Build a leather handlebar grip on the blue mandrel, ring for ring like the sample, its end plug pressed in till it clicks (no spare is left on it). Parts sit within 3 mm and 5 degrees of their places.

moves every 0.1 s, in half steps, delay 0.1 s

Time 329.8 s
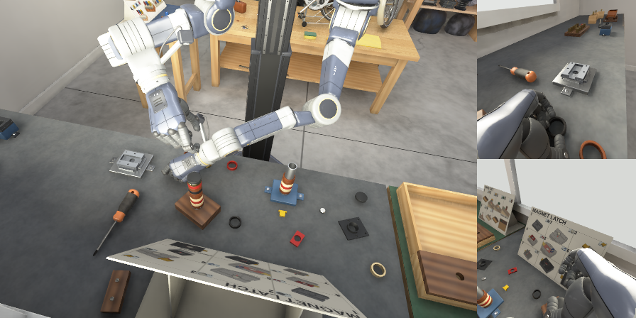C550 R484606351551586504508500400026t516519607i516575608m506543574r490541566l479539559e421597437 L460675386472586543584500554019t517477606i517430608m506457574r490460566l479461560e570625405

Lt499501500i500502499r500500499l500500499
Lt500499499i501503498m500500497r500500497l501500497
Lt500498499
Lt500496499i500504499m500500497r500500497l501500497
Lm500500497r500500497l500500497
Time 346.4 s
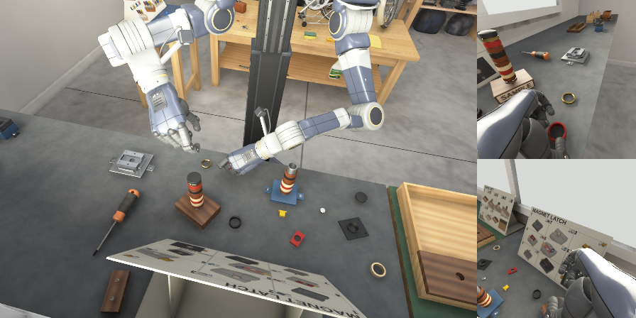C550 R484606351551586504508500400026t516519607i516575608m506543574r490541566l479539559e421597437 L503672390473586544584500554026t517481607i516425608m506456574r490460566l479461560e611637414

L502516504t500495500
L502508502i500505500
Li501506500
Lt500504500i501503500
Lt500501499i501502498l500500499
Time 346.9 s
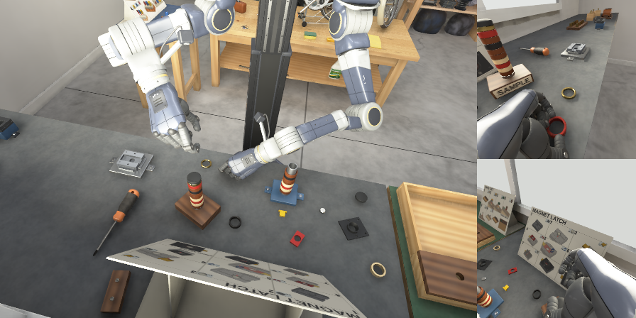C550 R485606351551586504508500400026t516519607i516575608m506543574r490541566l479539559e421597437 L503676390473586544584500554019t517477607i517431608m506456574r490460566l479461560e610638415

L502500502t500497499i500503498m500500497r500500497l501500498
Ll501500497
Lt500495499i500504499m500500497r500500497
Li501505499m500500497r500500497l501499497
Lm500500497r500500497
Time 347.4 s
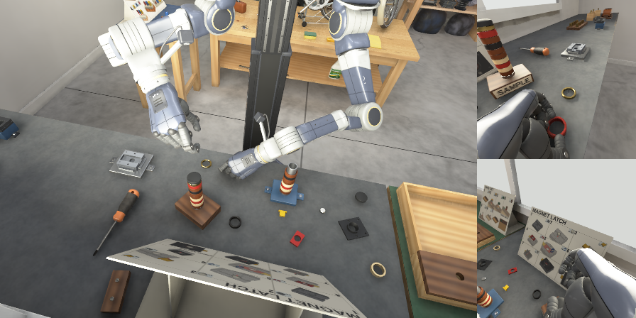C550 R485606351551586504508500400026t516519607i516575608m506543574r490541566l479539559e421597437 L504676390473586544584500554018t517477607i517432608m506456571r490460563l479461557e610638415

Li501506498m500500497r500500497l500500498
L502494502m500500497r500500497l500500498
L502486502
L502472500m500500497r500499498l500499498
L506456500
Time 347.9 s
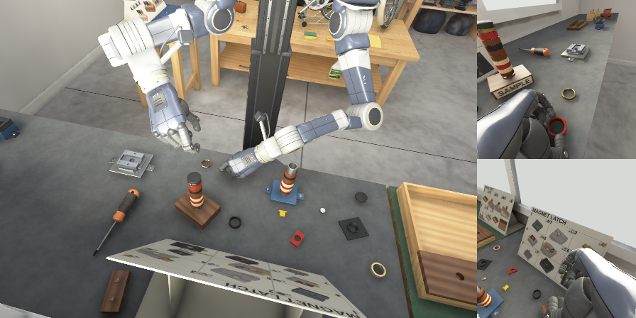C550 R484606351551586504508500400026t516519607i516575608m506543574r490541566l479539559e421597437 L504674390473586544584500554018t517477607i517432608m506456566r490460559l479461553e611638415

L516436494
L530424483m500499498r499499499l500499499e521470477
L545422473e530466479
L559428465e534468485
L567434460r500499499l500499499e536472491
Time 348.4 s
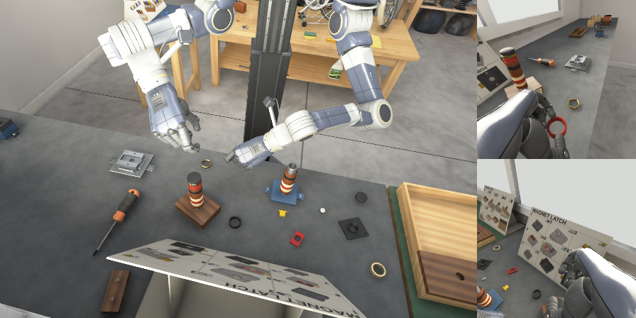C550 R484606351551586504508500400026t516519607i516575608m506543574r490541566l479539559e421597437 L510657386472586543584500554018t517477607i517432608m506455563r490459557l478459552e615632410

L573440458e536472493
L575446456e534472495
L573448456e530472495
L573452456e528472493
L571458456e526472493
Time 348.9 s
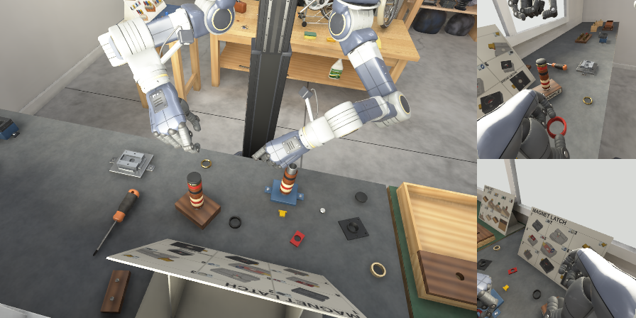C550 R485606351551586504508500400026t516519607i516575608m506543574r490541566l479539559e421597437 L529641374472586543584500554018t517477607i517432608m506455563r490458556l478458551e625624409

L561470463
L549486471500500500500
L532506483
L516518494
L506514500
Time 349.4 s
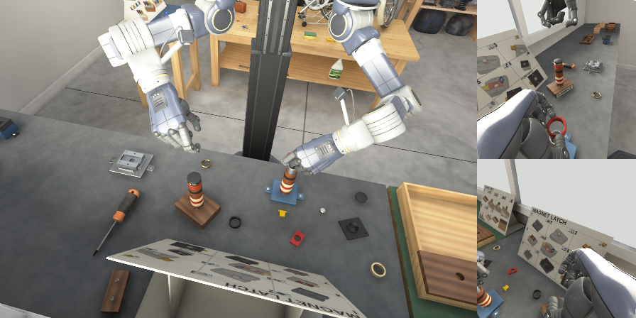C550 R485606351551586504508500400026t516519607i516575608m506543574r490541566l479539559e421597437 L544635365472586543584500554018t517477607i517432608m506455563r490458556l478458551e630620409

hold
hold
L502500502
L502502502
L502506502
L504512502
